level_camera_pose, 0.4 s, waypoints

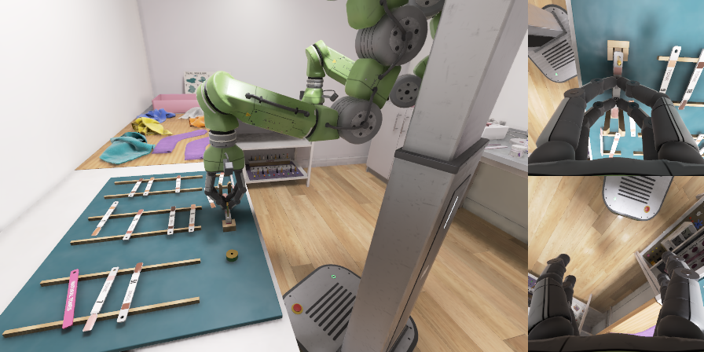R 184 234 912, 0 100 0, -55 0 -84, 126, tips 18 -74 147, 18 74 147, -18 74 147, -18 -74 147. L -88 319 509, 0 100 0, -97 0 -24, 0, tips 19 7 145, 18 -6 145, -18 -7 145, -18 8 146. Base. Camera 370, 1 44 90, 100 -2 0
R546559478500600500445500416126t500500500i500500500m500500500r500500500 L478580377500600500403500476000t500500500i500500500m500500500r500500500 B500500500

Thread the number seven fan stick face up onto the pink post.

L478572377500600500403500476011t500506501i500493501m500494501r500505501
